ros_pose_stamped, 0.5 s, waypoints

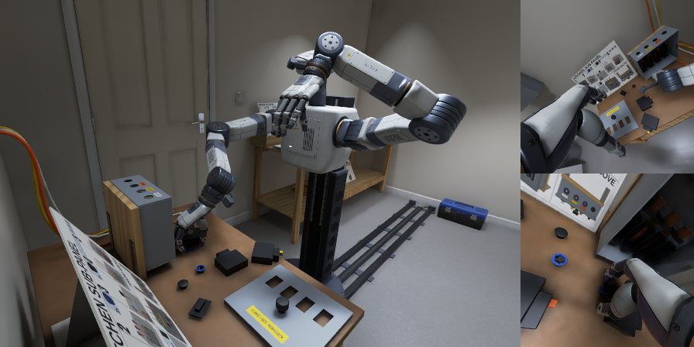R 680 26 17, 0 0 -100, 97 -25 0, 43, tips 15 18 125, 24 75 125, 6 76 126, -9 40 66, -21 39 60. L 492 231 393, 0 0 -100, -100 0 0, 96, tips 15 12 123, 21 -106 124, 4 -106 125, -13 -107 122, -28 -104 102. Base. Camera 1026 666 497, -67 -68 -32, -72 69 4
right_pose: {position: {x: 0.6804, y: 0.0262, z: 0.0168}, orientation: {x: -0.791, y: -0.611, z: 0.001, w: 0.001}}
right_gripper: {position: 0.0428}
right_thumb: {thumb_x: 0.0148, thumb_y: 0.0177, thumb_z: 0.1246}
right_index: {index_x: 0.0240, index_y: 0.0755, index_z: 0.1249}
right_middle: {middle_x: 0.0061, middle_y: 0.0756, middle_z: 0.1257}
right_ring: {ring_x: -0.0095, ring_y: 0.0399, ring_z: 0.0656}
right_little: {little_x: -0.0214, little_y: 0.0392, little_z: 0.0596}
left_pose: {position: {x: 0.4921, y: 0.2307, z: 0.3932}, orientation: {x: -0.707, y: 0.707, z: 0.000, w: 0.000}}
left_gripper: {position: 0.0960}
left_thumb: {thumb_x: 0.0151, thumb_y: 0.0120, thumb_z: 0.1231}
left_index: {index_x: 0.0211, index_y: -0.1057, index_z: 0.1242}
left_middle: {middle_x: 0.0040, middle_y: -0.1062, middle_z: 0.1253}
left_ring: {ring_x: -0.0125, ring_y: -0.1069, ring_z: 0.1215}
left_little: {little_x: -0.0281, little_y: -0.1044, little_z: 0.1022}
base: {forward: 0.0000, left: 0.0000, turn_left: 0.000}

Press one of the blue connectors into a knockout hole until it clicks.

right_pose: {position: {x: 0.6808, y: 0.0262, z: 0.0178}, orientation: {x: -0.792, y: -0.611, z: 0.000, w: 0.001}}
right_gripper: {position: 0.0318}
right_thumb: {thumb_x: 0.0148, thumb_y: 0.0237, thumb_z: 0.1246}
right_index: {index_x: 0.0240, index_y: 0.0715, index_z: 0.1259}
right_middle: {middle_x: 0.0060, middle_y: 0.0702, middle_z: 0.1255}
right_ring: {ring_x: -0.0095, ring_y: 0.0399, ring_z: 0.0653}
right_little: {little_x: -0.0214, little_y: 0.0392, little_z: 0.0594}
base: {forward: -0.0002, left: 0.0000, turn_left: 0.000}
